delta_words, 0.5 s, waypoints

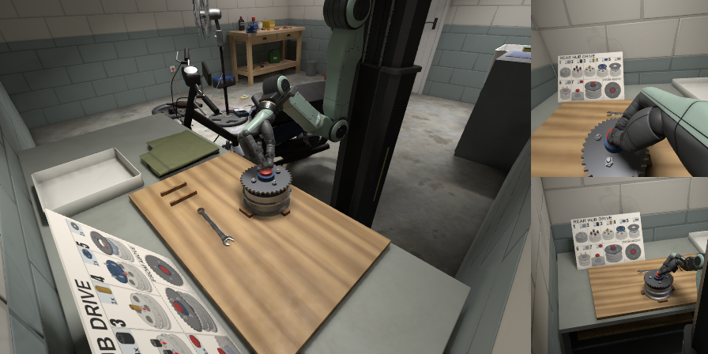R -11 386 631, 26 77 -59, -88 -7 -48, 0, tips 27 45 149, 24 58 149, 8 52 81, -13 49 72. Base. Camera 534, -1 56 83, 100 2 0

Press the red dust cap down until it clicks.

R right 2 up 3 near 7 tipaway 3 tipright 3 open 31t492478499i494540498m500501508r500499508
